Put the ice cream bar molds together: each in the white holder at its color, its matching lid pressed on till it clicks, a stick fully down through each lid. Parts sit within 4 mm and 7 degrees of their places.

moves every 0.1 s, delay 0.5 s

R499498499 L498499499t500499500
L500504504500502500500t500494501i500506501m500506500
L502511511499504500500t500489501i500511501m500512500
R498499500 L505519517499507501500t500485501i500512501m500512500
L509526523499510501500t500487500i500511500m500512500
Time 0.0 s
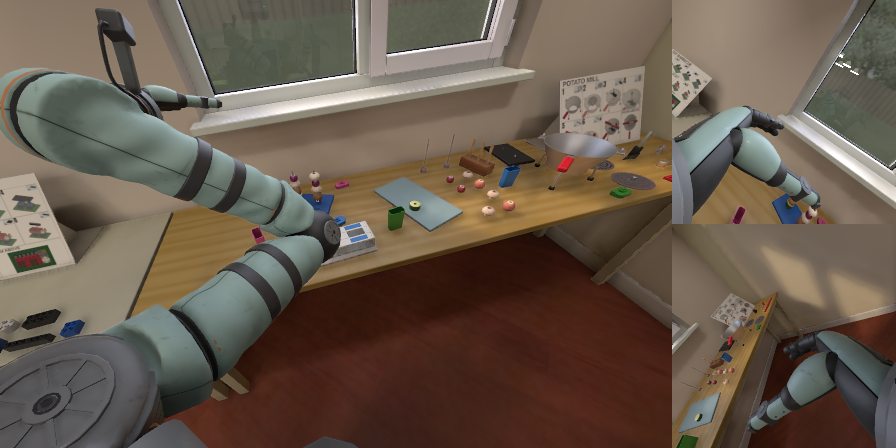C542 R619555233469529590592531522081t513490603i518589604m503590605e594597150 L442523352544527586589500454081t513510603i518411604m503411605e484570320 E529533

L514531525498511501500t500489500i500511500m500512500e492539486
L519535525497511501500t500499500i500500499m500501500e489543482
L524536523497510502500t500490500i500505500m500504500e487544478
L528535520498509502500t500497500i500502500m500503500e477547476
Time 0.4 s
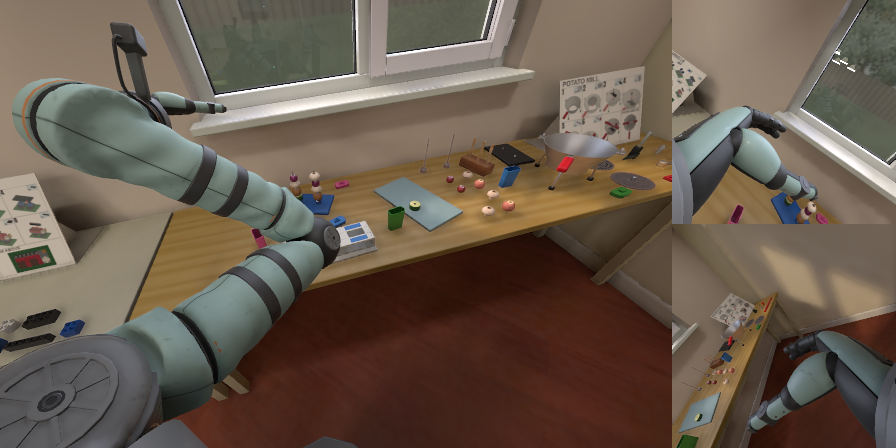C542 R619555233469529590592531522081t513490603i518589604m503590605e594597150 L443528356549528582586500449067t513500605i518421606m503421605e483576318 E529533

L531534516498508502500t500496500i500505500m500505500e465547476
L534534513497508502500t500496500i500504500m500502500e459542476
L536533511497507503500t501484497i500511499m500505499e457533479
L538533509497507503500t500496500i500503500m500502500e457525483
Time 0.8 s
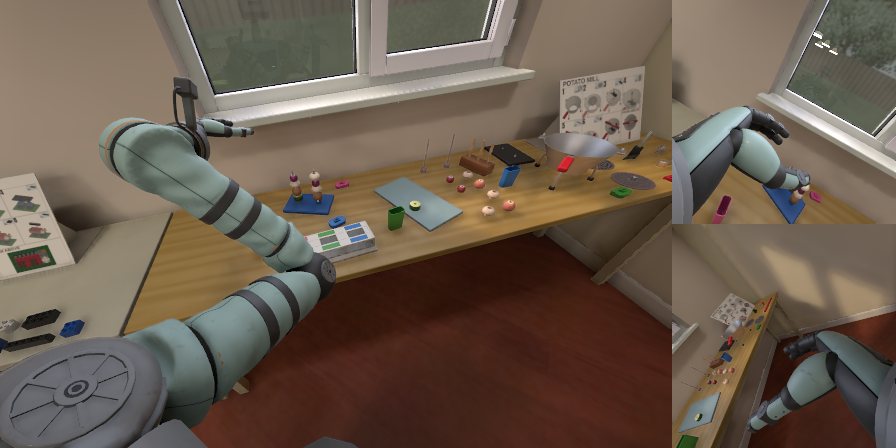C542 R619555233469529590592531522081t513490603i518589604m503590605e594597150 L451541366560532574578500437052t513492605i518428605m503428605e480589313 E529533

L539533509497507503500t500505500i500499500m500501500e464517487
L539532509497507503500e477511489
L539532509498507503500i500497500e490508491
L538532510498507503500e497506493
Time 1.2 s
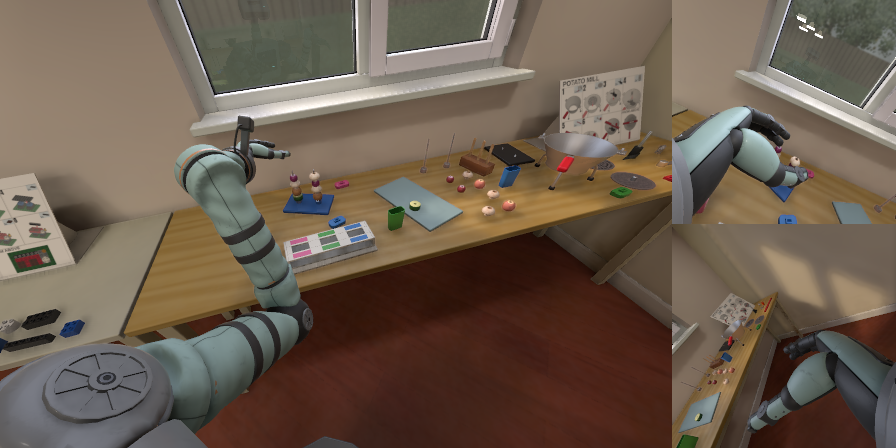C542 R619555233469529590592531522081t513490603i518589604m503590605e594597150 L466557372566537565570500429040t513486605i518433605m504432605e467608303 E529533

L537533511497507504500e499503496
L537532512497508504500
L536533513498508504500
L535533514498508504500
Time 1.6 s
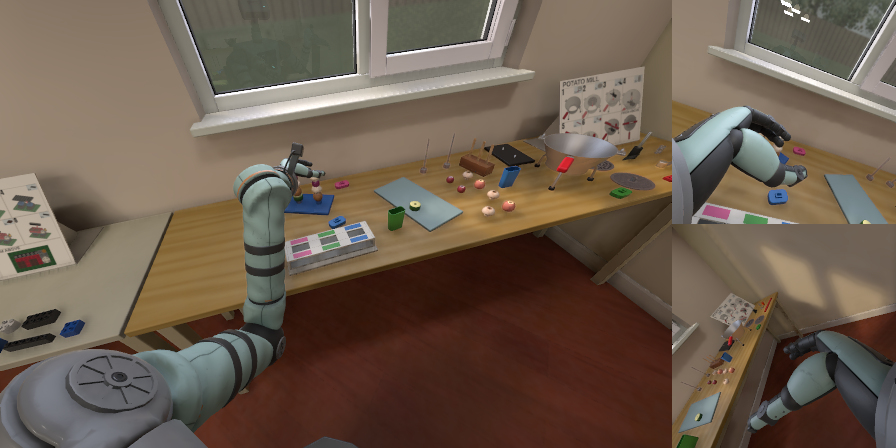C542 R619555233469529590592531522081t513490603i518589604m503590605e594597150 L484572376570543557563500422039t513486604i518435605m504434605e453616297 E529533

L535533515498508504500
L535533515498508505500
L533531514498507505500e505491512
L530527512498506504500
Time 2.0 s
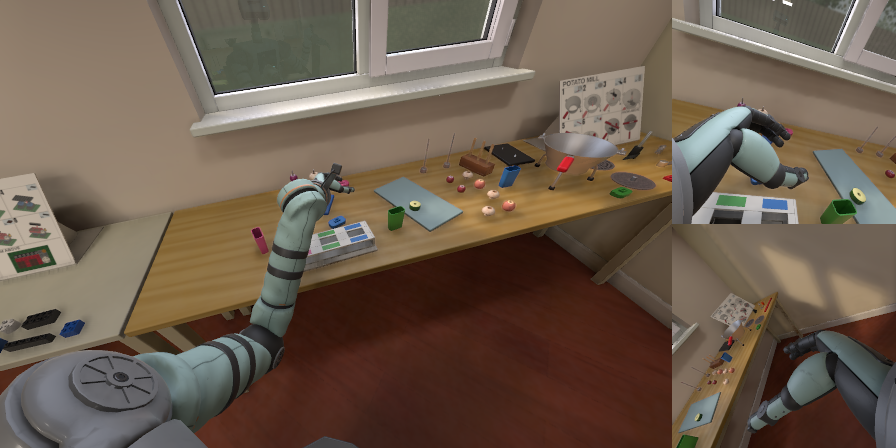C542 R619555233469529590592531522081t513490603i518589604m503590605e594597150 L500587381573550547554500416041t513488604i518434605m504434605e452617295 E529533

L525522509499505503500
L519516506499504502500
L512508503500502502500
L504502501500501501500
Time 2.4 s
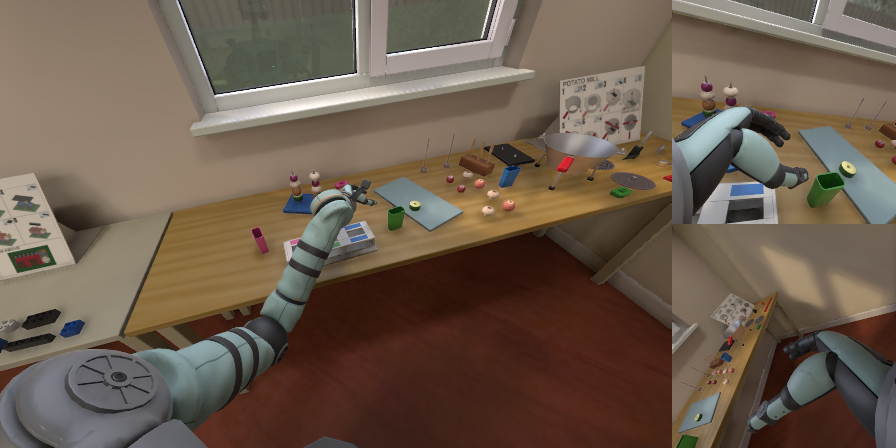C542 R619555233469529590592531522081t513490603i518589604m503590605e594597150 L516603387574556537544500410041t513488604i518434605m504434605e454616297 E529533

hold
hold
hold
hold
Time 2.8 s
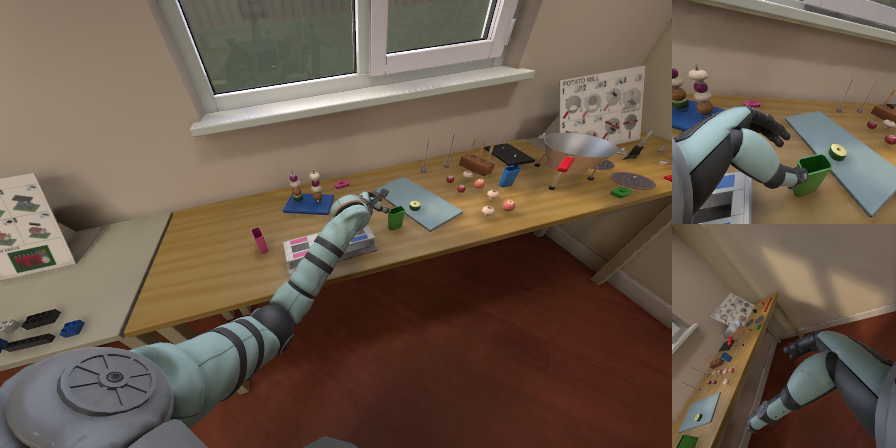C542 R619555233469529590592531522081t513490603i518589604m503590605e593597149 L526613391574560531538500408041t513488604i518434605m504434605e458612301 E529533

L499497499
L498496499
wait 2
L499499500
hold
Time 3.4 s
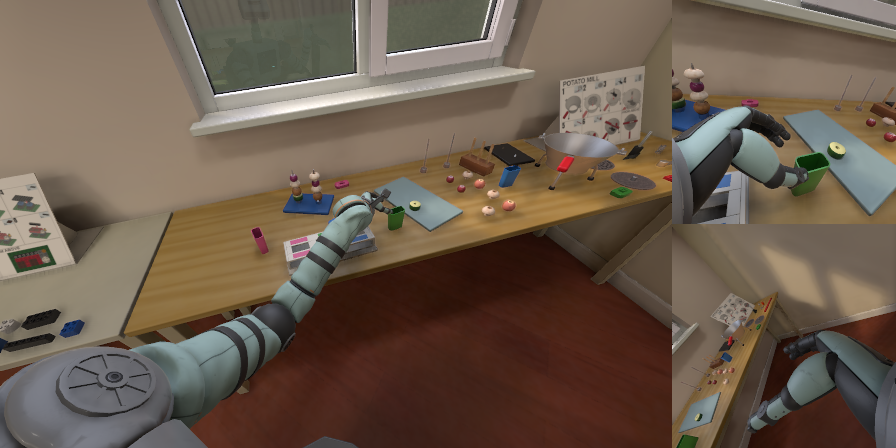C542 R619555233469529590592531522081t513490603i518589604m503590605e594597150 L527613391574560530538500407041t513488604i518434605m504434605e458612301 E529533

L502502501
L506507503
L511512504
L513516505
L513515506
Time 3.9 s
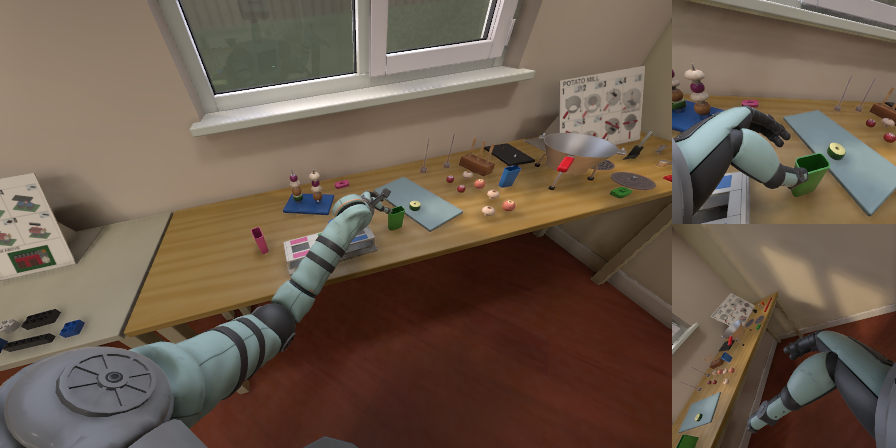C542 R619555233469529590592531522081t513490603i518589604m503590605e594597150 L527613391574560530538500407041t513488604i518434605m504434605e458612301 E529533

L512512506
L510510504
L508508503
L505505502
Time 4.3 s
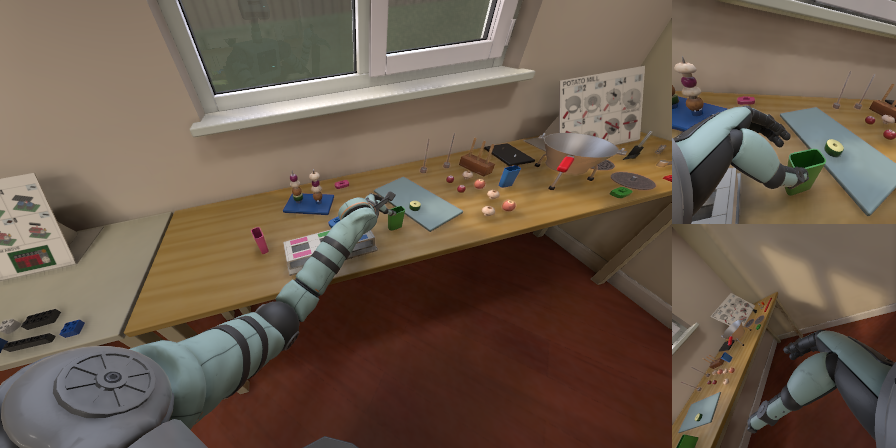C542 R619555233469529590592531522081t513490603i518589604m503590605e594597150 L531617392574560530538500407041t513488604i518434605m504434605e460611302 E529533

hold
hold
hold
Lt500494500i500505500m500505500
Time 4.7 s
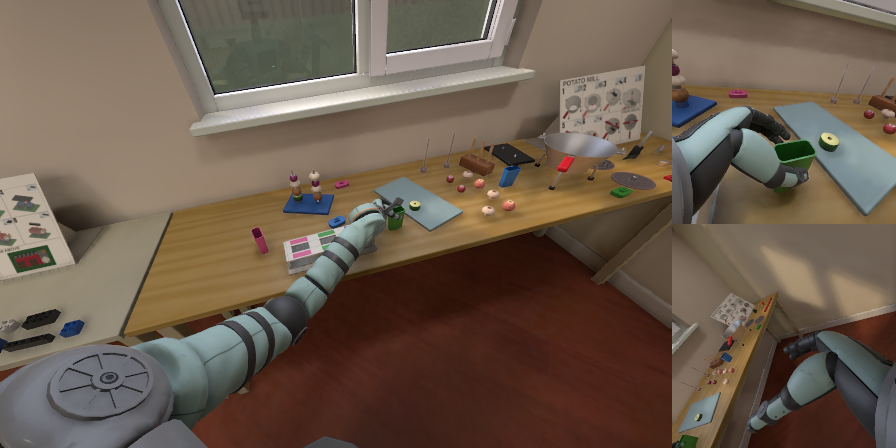C542 R618555233469529590592531522081t513490603i518589604m503590605e593597149 L536623395574560530538500407041t513488604i518434605m504434605e464609303 E529533

hold
Li500505500m500505500
Lt500496500i500505500m500505500
Lt500496500i500505500m500505500
Lt500496500i500505500m500505500
Lt500496500i500505500m500505500
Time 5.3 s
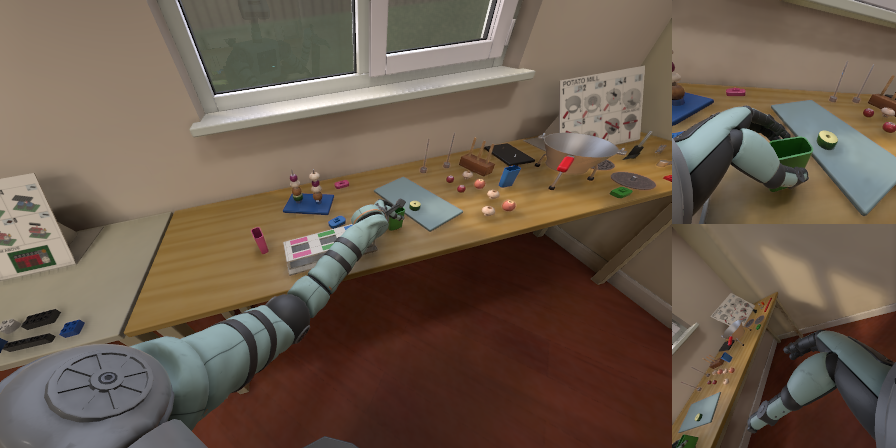C542 R618555233469529590592531522081t513490603i518589604m503590605e593597150 L537624395574560530538500407040t513487604i518435605m504435605e466608303 E529533

Lt500498500i500501500m500501500
Lt500492498i500504499m500502499
Lt501486496i500507498m500503498
Lt501486496i500508497m500504498
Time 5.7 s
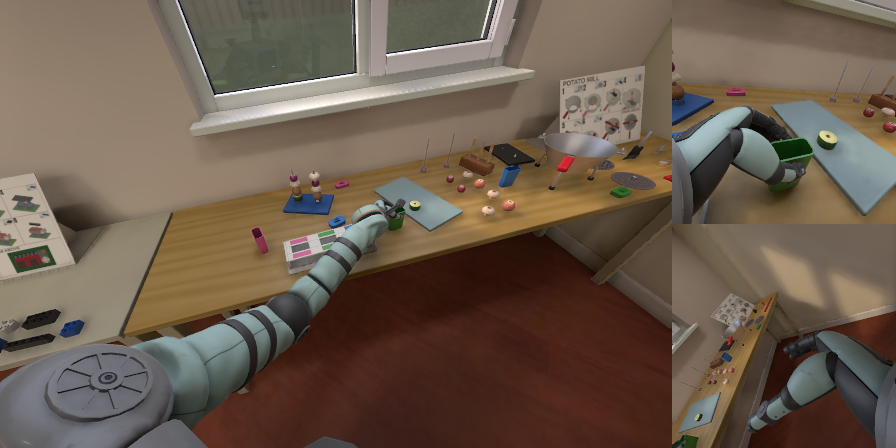C542 R618555233469529590592531522081t513490603i518589604m503590605e593597149 L537624395574560530538500407027t513481605i518441605m504442605e466608303 E529533

Lt501486496i499510497m500506498
hold
hold
Li500509498
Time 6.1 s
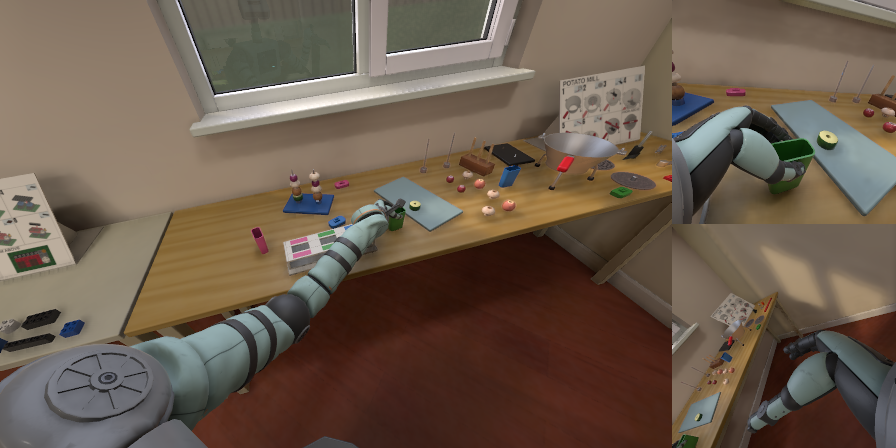C542 R618555233469529590592531522081t513490603i518589604m503590605e593597149 L537624395574560530538500407024t513479604i518443605m504443605e466608303 E529533

hold
L498495499
L497488499
L493480497500501500500
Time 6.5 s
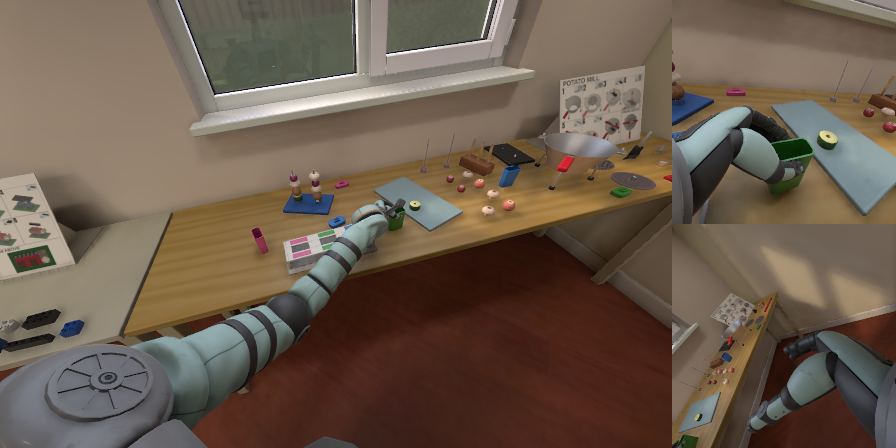C542 R618555233469529590592531522081t513490603i518589604m503590605e593597149 L537624395574560530538500407023t513479604i517444605m503444605e466608303 E529533

L487473494e489502502
L479471491500501500500
L471472488500501500500
L464475485500502500500
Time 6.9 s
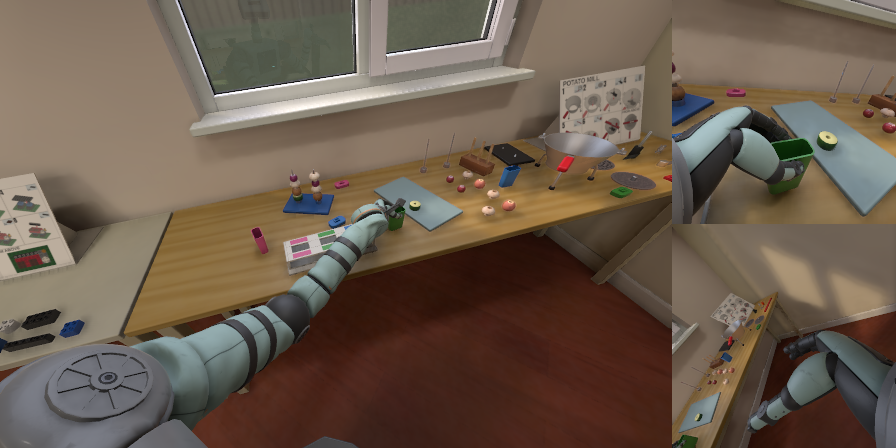C542 R618555233469529590592531522081t513490603i518589604m503590605e593597149 L537622395574560530538500407023t513479604i518444605m503444605e466608303 E529533

L458481484500503500500
L455487483500503499500
L453492483500503499500e462510488
L453497483500503500500e459508487
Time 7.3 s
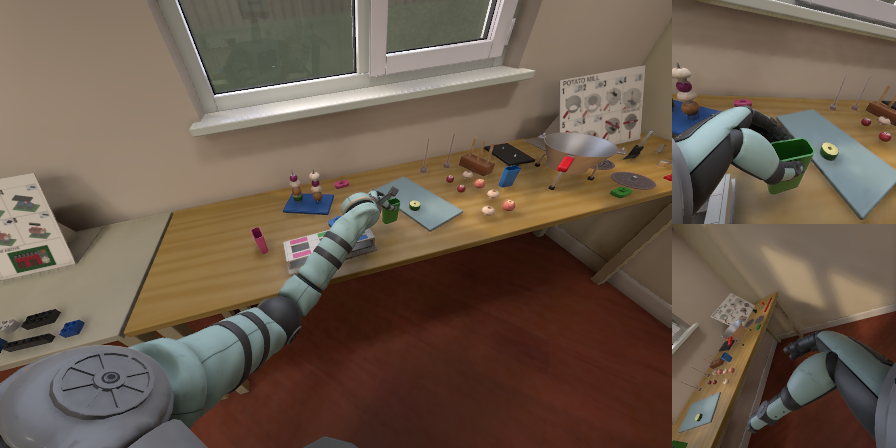C542 R618555233469529590592532522081t513490603i518589604m503590605e593597149 L530612392574561529537500407023t513479604i518444605m503444605e461609303 E529533

L453501482500503500500
L455504483500503500500
L458506485
L466507488500502500500
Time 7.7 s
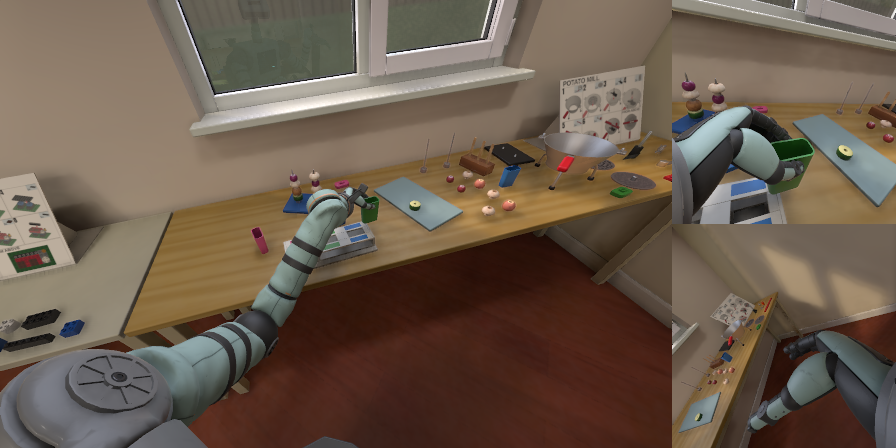C542 R619555233469529590592531522081t513490603i518589604m503590605e594597150 L510605384576560526533500406023t513479604i518444605m503444605e445615298 E529533

L475506491
L484504494499501500500
L493501497
hold
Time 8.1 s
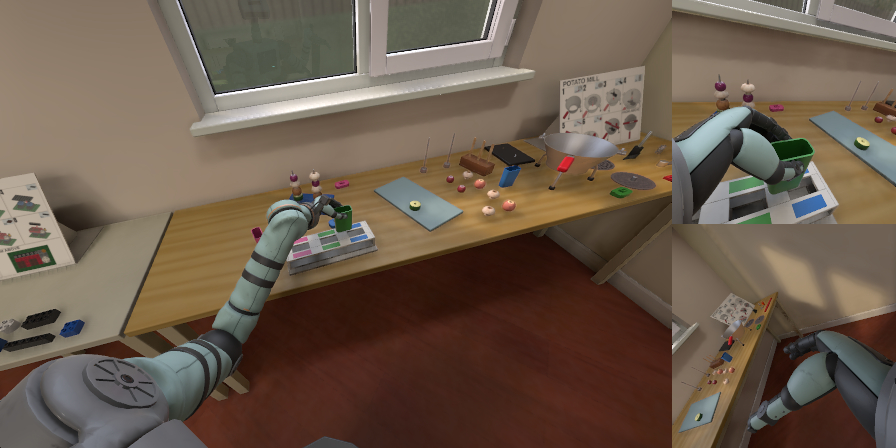C542 R619555233469529590592531522081t513490603i518589604m503590605e594597150 L493606378576560524529501404023t513479604i518444605m503444605e432618293 E529533

hold
L498502500501500499500
L497505500
L497509501
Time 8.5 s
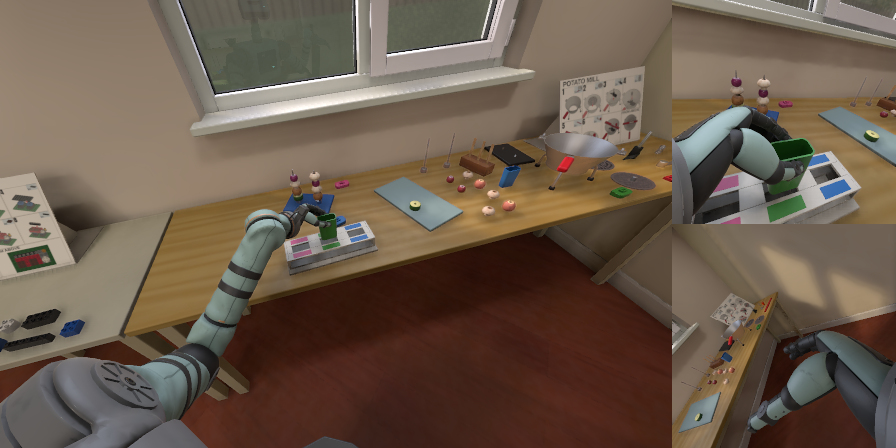C542 R619555233469529590592531522081t513490603i518589604m503590605e594597150 L484609375577561522528500404023t513479604i518444605m503444605e422618287 E529533

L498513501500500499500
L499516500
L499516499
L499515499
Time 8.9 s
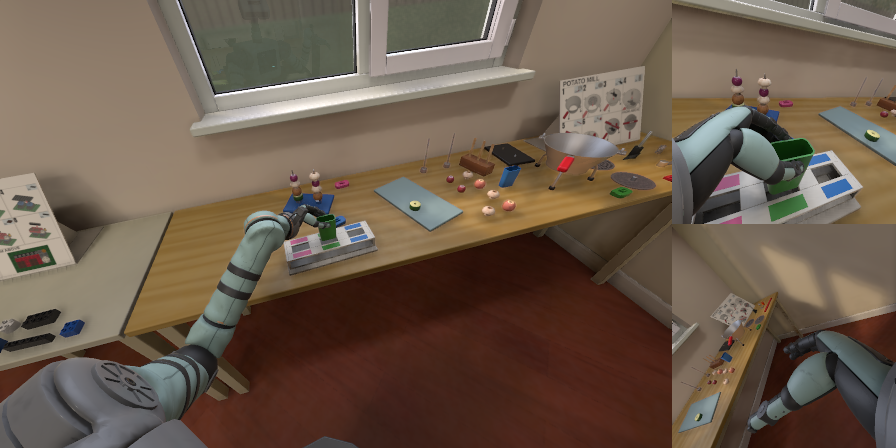C542 R619555233469529590592531522081t513490603i518589604m503590605e594597150 L483610375577560522527500404023t513479604i518444605m503444605e421618286 E529533

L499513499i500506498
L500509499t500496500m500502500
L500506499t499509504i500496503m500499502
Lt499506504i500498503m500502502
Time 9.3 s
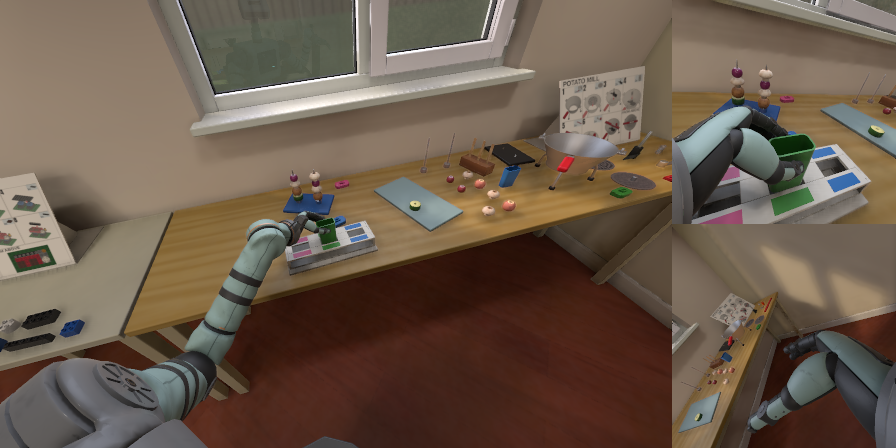C542 R619555233469529590592531522081t513490603i518589604m503590605e594597150 L483616375578559522527500404021t513478604i518445605m503445605e421620283 E529533

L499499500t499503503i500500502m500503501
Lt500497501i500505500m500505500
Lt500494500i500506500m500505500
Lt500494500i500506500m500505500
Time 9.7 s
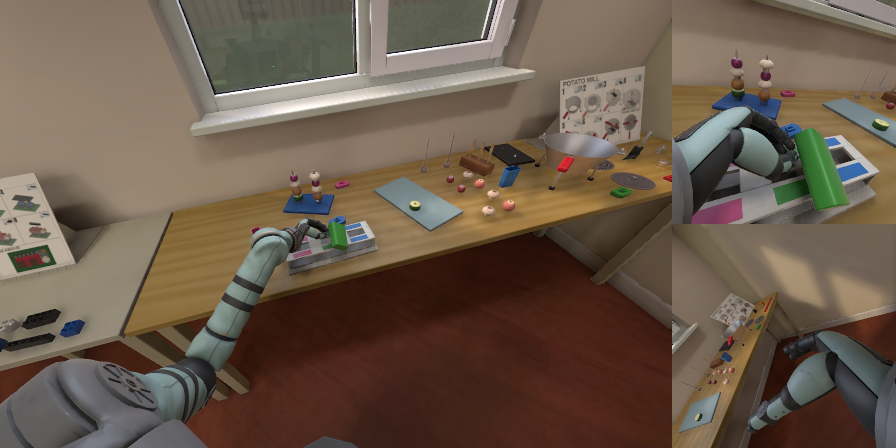C542 R619555233469529590592531522081t513490603i518589604m503590605e594597150 L483622375578559522527500404002t514466601i518453603m503449604e422621281 E529533

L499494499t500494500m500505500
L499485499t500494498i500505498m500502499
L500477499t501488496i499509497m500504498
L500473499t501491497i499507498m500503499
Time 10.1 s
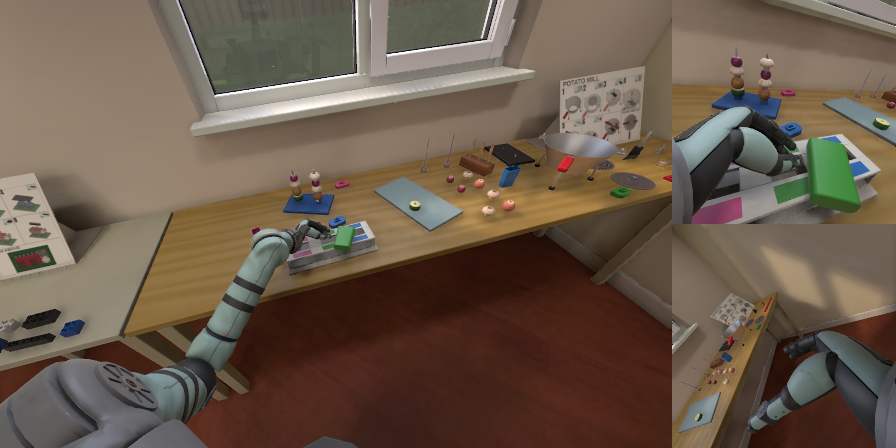C542 R619555233469529590592531522081t513490603i518589604m503590605e594597150 L483622375577559522527500404003t513469605i518454606m503453605e422621281 E529533

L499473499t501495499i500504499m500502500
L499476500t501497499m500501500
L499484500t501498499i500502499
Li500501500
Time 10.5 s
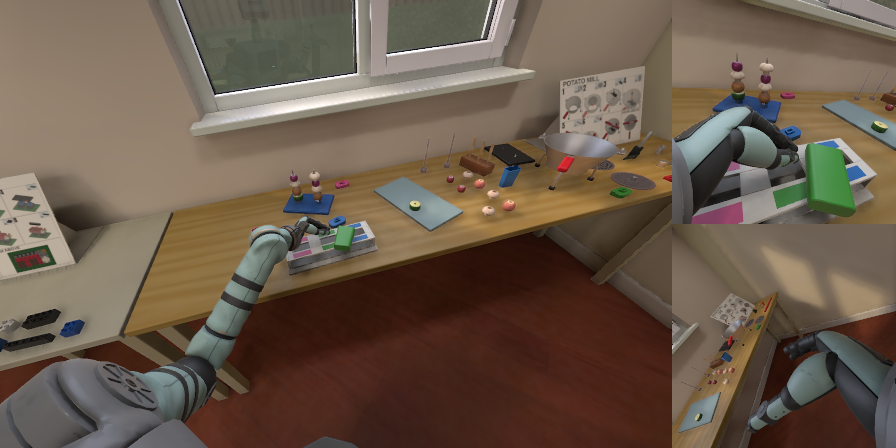C542 R619555233469529590592531522081t513490603i518589604m503590605e594597150 L483618375577559522528500404000t513465605i518457606m503457605e422620282 E529533

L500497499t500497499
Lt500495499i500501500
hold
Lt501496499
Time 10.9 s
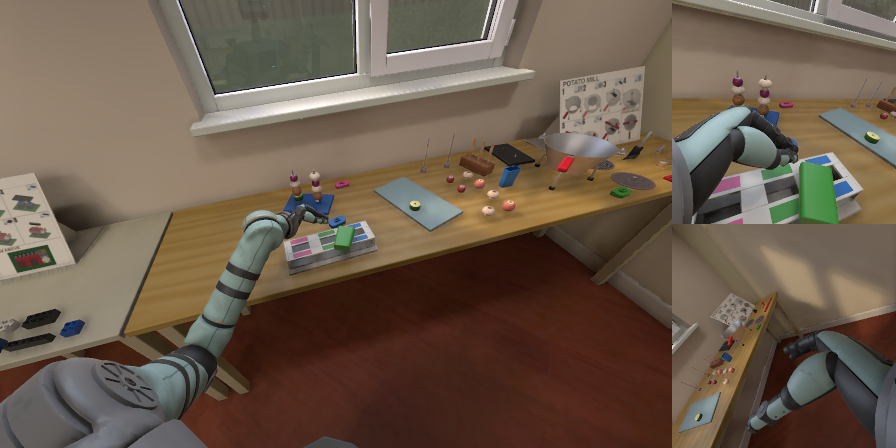C542 R619555233469529590592531522081t513490603i518589604m503590605e594597150 L483608375577559522528500404000t512465605i518458606m503458605e421618287 E529533

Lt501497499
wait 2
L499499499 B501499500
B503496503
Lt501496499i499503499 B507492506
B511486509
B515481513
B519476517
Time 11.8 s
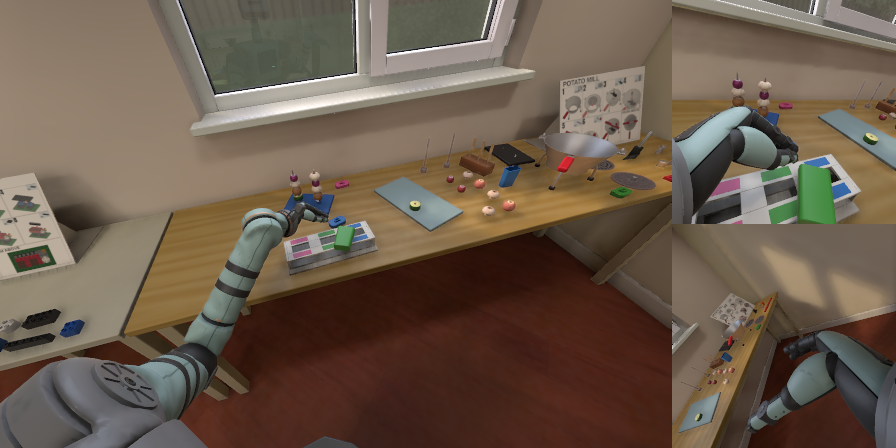C542 R619555233469529590592531522081t513490603i518589604m503590605e594597150 L483607375577559522527500404000t512465605i518457606m503458605e421618287 E529533

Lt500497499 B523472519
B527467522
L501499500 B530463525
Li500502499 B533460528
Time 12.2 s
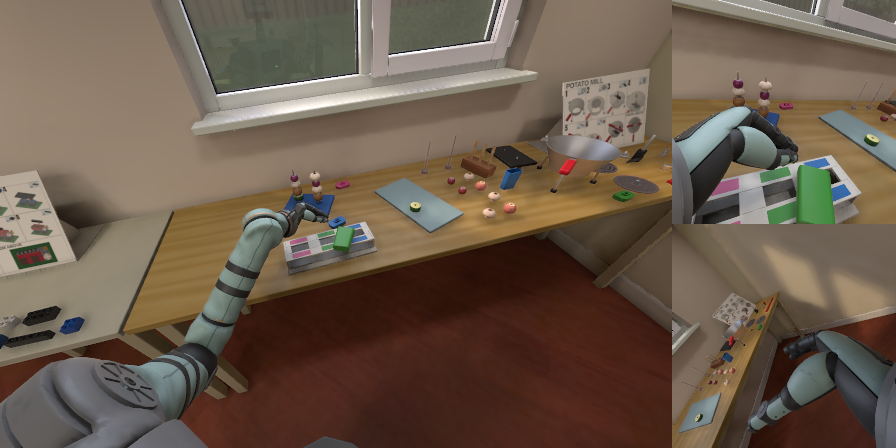C542 R619554233469529590593531522081t513490603i518589604m503590605e595597150 L483608375578559522527500404000t512464605i518457606m503458605e423618287 E529533

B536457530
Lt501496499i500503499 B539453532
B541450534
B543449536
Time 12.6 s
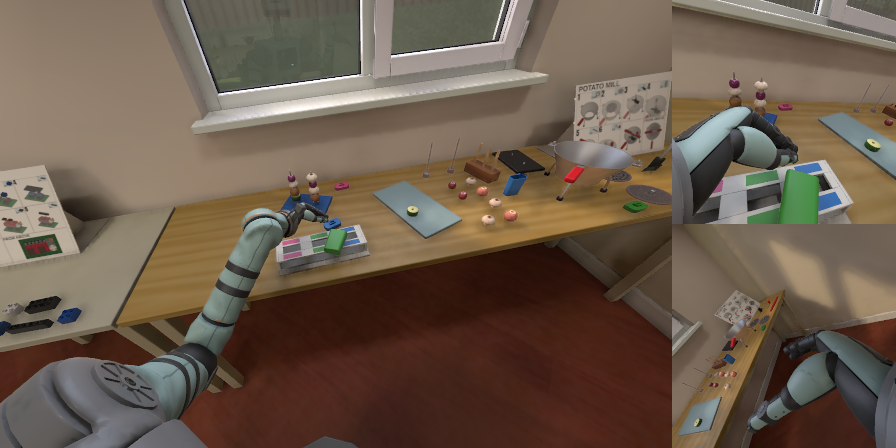C542 R619555233469529590592531522081t513490603i518589604m503590605e595597150 L483608375578559522527500404000t512465605i518457606m503458605e422618287 E529533

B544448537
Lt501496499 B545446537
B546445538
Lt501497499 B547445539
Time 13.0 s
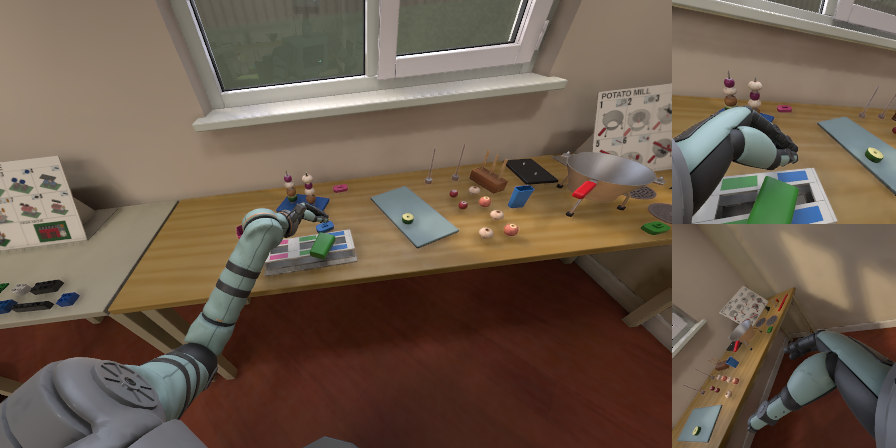C542 R619555233469529590592531522081t513490603i518589604m503590605e595597150 L483608375578559522527500404000t512464605i518457606m503458605e422618287 E529533

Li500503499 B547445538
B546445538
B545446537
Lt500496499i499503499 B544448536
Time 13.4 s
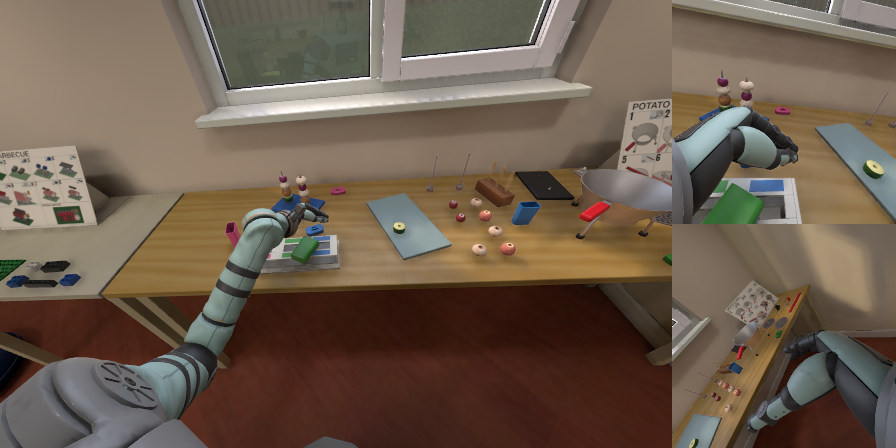C542 R619555233469529590592531522081t513490603i518589604m503590605e594597150 L483608375577559522527500404000t512464605i518457606m503458605e421618287 E529533

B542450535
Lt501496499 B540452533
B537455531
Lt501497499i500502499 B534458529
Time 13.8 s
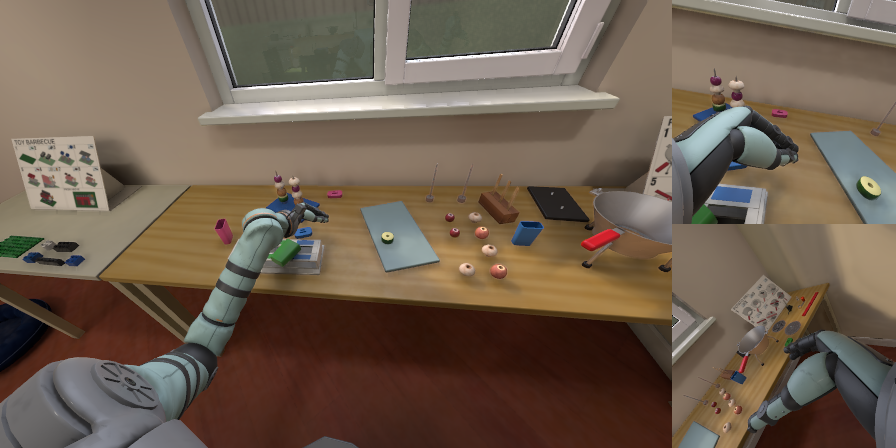C542 R619555233469529590592532522081t513490603i518589604m503590605e598597152 L483608375577559522527500404000t512464605i519457606m503458605e424618287 E529533

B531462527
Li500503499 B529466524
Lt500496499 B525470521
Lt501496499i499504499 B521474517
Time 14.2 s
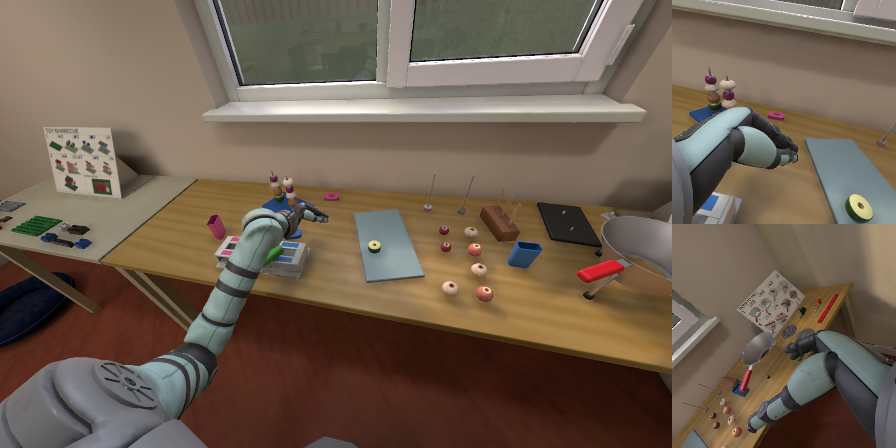C542 R619555233469529590592532522081t513490603i518589604m503590605e593597150 L483608375577559522527500404000t512464605i518457606m503458605e421618287 E529533

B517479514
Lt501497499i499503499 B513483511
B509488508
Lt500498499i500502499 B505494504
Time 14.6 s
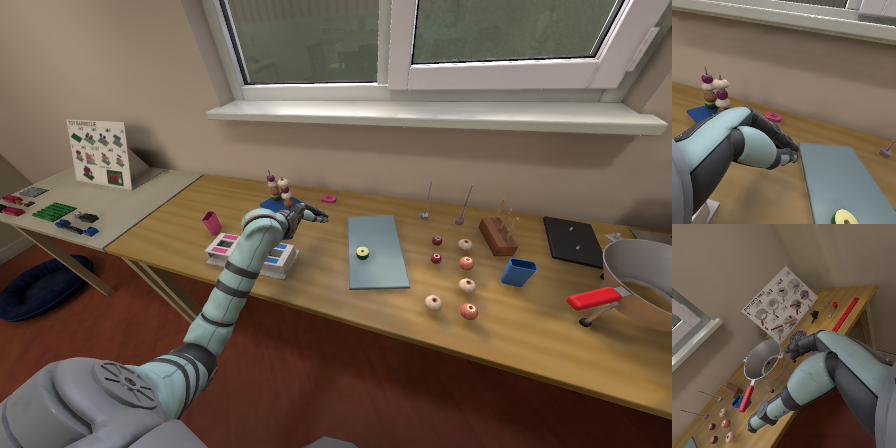C542 R618555233469529590592532522081t513490603i518589604m503590605e593597150 L482607375577559522527500404000t512464605i519457606m503458605e420618287 E529533

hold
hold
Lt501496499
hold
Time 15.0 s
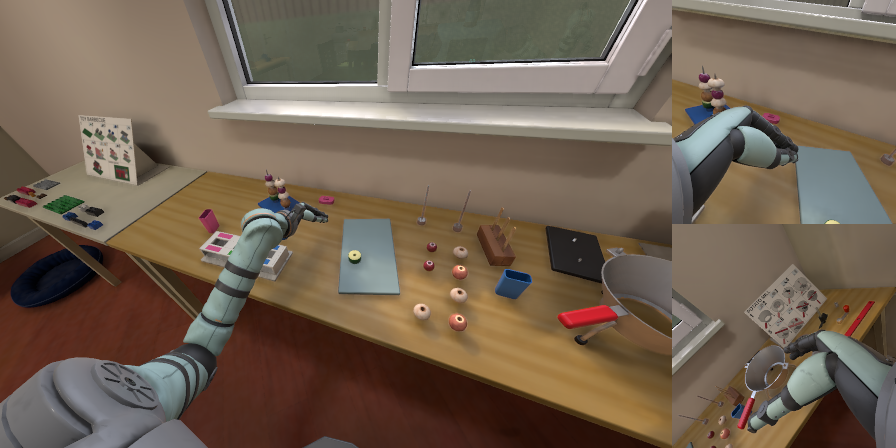C542 R618555233469529590592532522081t513490603i518589604m503590605e593597149 L482608375577559522528500404000t512464605i518457606m503458605e420618286 E529533

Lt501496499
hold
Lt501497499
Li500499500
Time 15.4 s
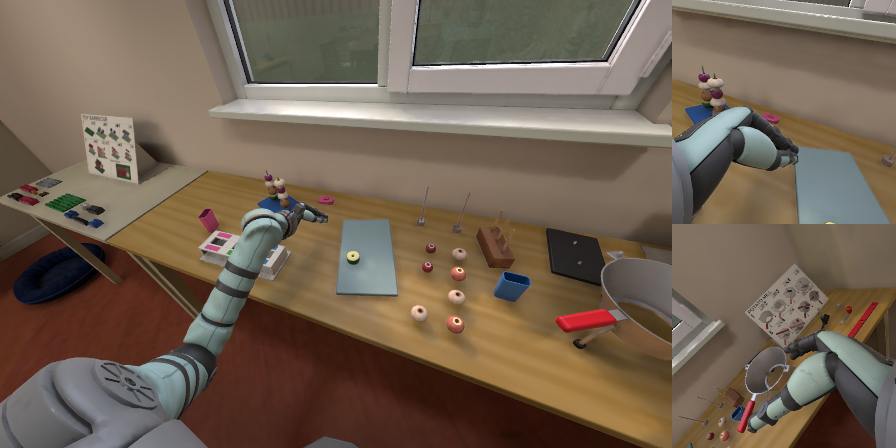C542 R618555233469529590592531522081t513490603i518589604m503590605e594597150 L483608375577559522528500404000t512466605i518459605m503458605e421618287 E529533

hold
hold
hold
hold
